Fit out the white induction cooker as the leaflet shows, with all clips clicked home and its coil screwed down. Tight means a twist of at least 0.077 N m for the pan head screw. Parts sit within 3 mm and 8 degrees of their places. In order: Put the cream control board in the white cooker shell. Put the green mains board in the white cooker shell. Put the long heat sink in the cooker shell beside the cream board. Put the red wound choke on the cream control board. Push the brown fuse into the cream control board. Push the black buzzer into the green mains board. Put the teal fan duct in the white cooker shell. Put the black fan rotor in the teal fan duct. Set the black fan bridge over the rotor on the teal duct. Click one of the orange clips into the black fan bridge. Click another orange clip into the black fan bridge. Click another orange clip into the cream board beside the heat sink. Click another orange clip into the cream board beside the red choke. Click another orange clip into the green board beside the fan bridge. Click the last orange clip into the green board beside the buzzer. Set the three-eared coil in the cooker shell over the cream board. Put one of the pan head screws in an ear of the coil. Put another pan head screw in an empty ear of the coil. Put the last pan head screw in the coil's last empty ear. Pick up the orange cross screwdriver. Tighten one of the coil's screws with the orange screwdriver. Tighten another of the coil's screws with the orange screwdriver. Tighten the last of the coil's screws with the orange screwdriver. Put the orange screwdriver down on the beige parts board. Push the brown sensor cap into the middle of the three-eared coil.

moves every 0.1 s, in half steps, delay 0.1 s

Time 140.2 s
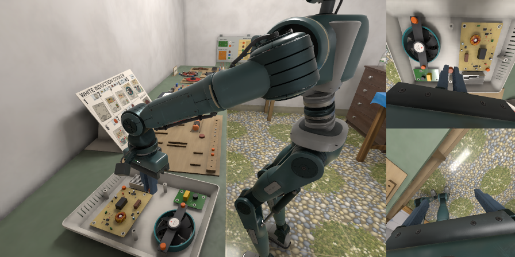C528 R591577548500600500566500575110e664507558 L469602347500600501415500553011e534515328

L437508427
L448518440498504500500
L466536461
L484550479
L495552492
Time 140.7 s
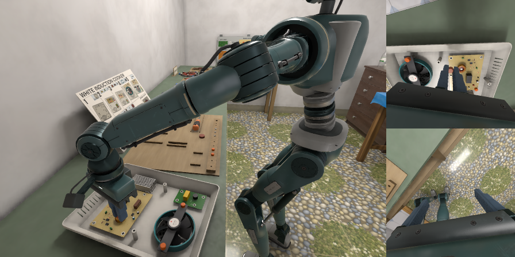C528 R591577548500600500566500575110e664507558 L455606330500600501417500556011e522519335

L498544498
L500526500
L500510500
hold
hold
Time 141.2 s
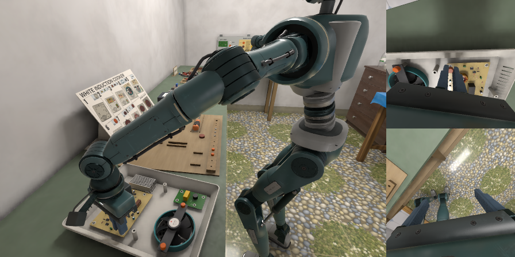C528 R591577548500600500566500575110e664507558 L454615329500600500417500556011e517521339

L502508500
L502518500
L502522500
L500518502
L500510500500500502500
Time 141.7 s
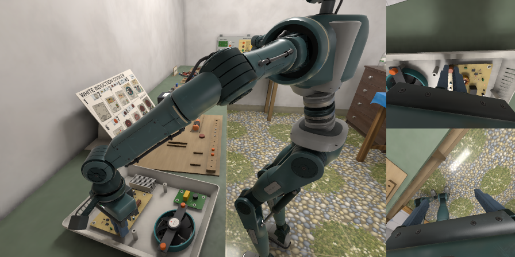C528 R591577548500600500566500575110e664507558 L454618329500600500417500556011e516522341

hold
L500502500
hold
L500502500500500500510
L500502500500500500506
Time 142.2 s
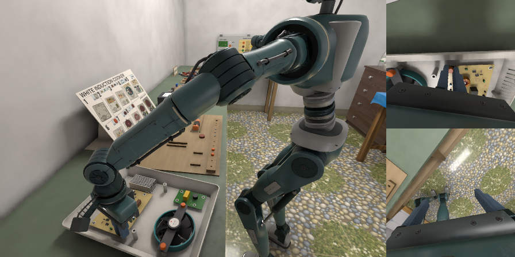C528 R591577548500600500566500575110e664507558 L454619329499600500417499556011e516522341

hold
hold
L500498502
L500488502
L500480500
L500482498
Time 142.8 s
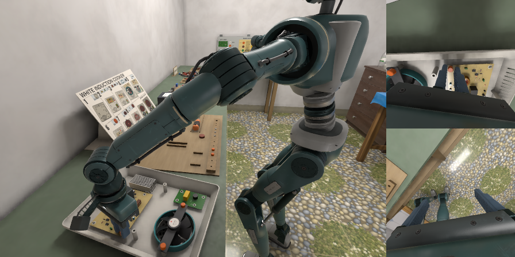C528 R591577548501600500566500575110e664507558 L454617329499600500417499556017e516522340

hold
hold
L500502500500500498489
hold
hold
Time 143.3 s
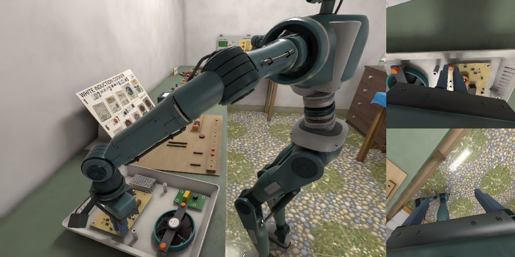C528 R591577548500600500566500575110e664507558 L454616329500600500417500556008e517521339

hold
hold
L500508500
L500518500
L500524500
L500530500
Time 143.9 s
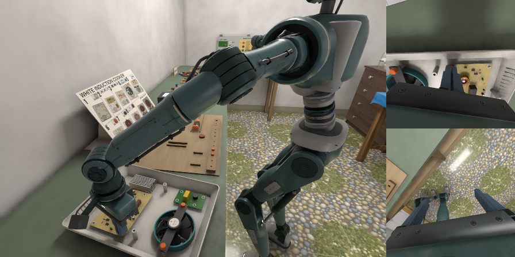C528 R592577549500600500566500575110e664507558 L454617329499600500417499556002e516522340

L500530500500502500500
hold
hold
L500512500
L500492502500500498534
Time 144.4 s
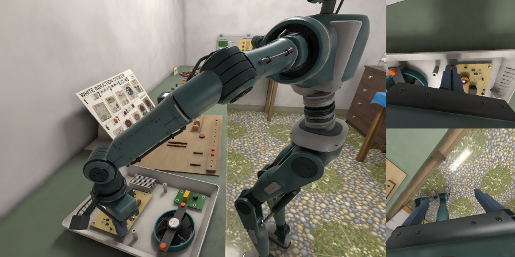C528 R592577549500600500566500575110e664507558 L454617329498600500417499556002e515522341

L505462506
L513434515500500500500e545484462
L534444541500502500500e558484455
L552472567e557486461
L564492585500502500500e551486469
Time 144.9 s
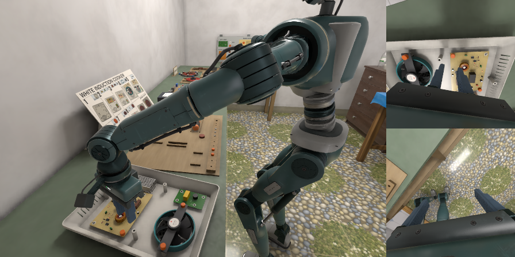C528 R591577548500600500566500575110e664508558 L459607336499600501418499557035e524519334

L568500586500502500500
L568500588500504500500
L566500586
L568502588
L568500588502502498500
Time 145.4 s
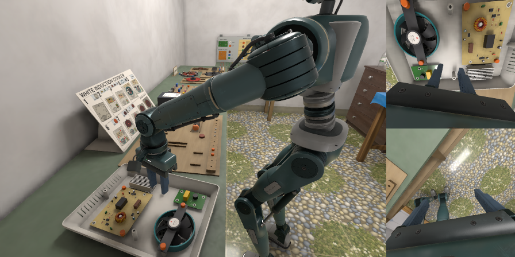C528 R591577548501600500566500575110e664507558 L477607358499600500419499558036e534515328

L568500588e500500500
L568500586500504500500e492506505
L566500588e485508507
L568502588e475510512
L569502590502502498500
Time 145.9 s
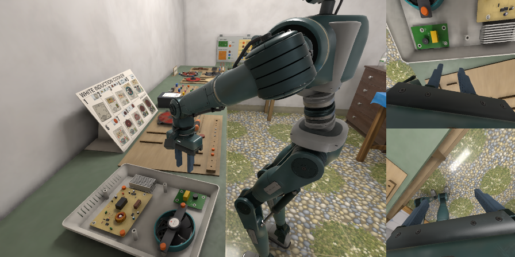C528 R591577548500600500566500575110e664507558 L495607382499600500420499560036e533515328

L568502588
L566500586500502500500
L566500586500502500500
L564500585500502500500
L559504579502502500500
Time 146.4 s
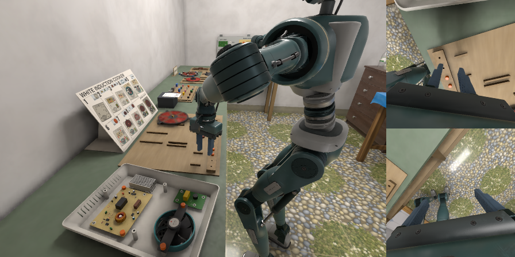C528 R591577548500600500566500575110e664507558 L513607405500600500422500562036e521519336

L539520553
L518532522
L505526506500500500500
hold
hold
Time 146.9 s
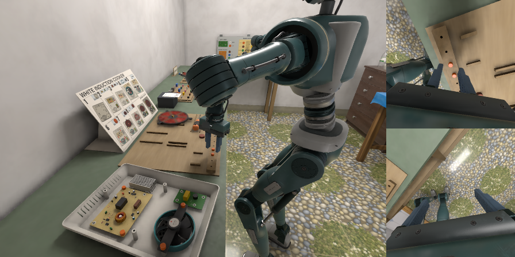C528 R591577548500600500566500575110e664507558 L520612414500600501422499563036e510525347

hold
hold
L498514498500500500493
L498528498
L500534498
L500528500e489504513
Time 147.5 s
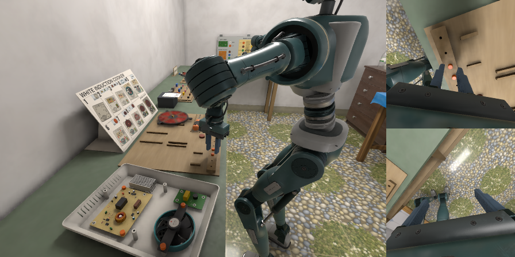C528 R591577548500600500566500575110e664507558 L519615414499600501422499563029e509526348

L500516500
hold
hold
L500500500500500500477
hold
